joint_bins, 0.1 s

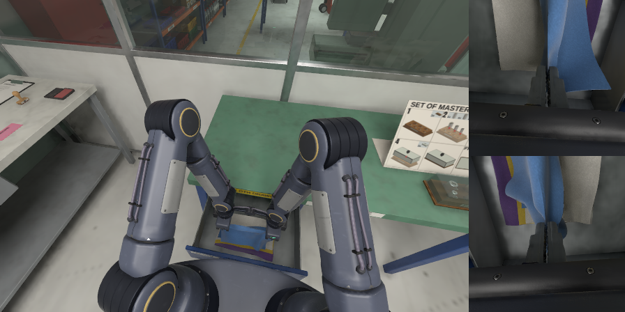R joints -29 63 -15 121 -50 7 -18, 340 -79 790, 0 0 -100, 100 -2 0, 2. L joints -13 60 -2 121 -81 18 2, 343 99 790, 0 0 -100, -100 2 0, 3. Torso joints 577. Base. Head 10 50. Camera 49 14 1586, 63 11 -77, 17 -98 0

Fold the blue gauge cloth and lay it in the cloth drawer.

131 130 129 124 127 130 126 0 130 130 129 124 131 129 124 0 128 128 128 128 128 128
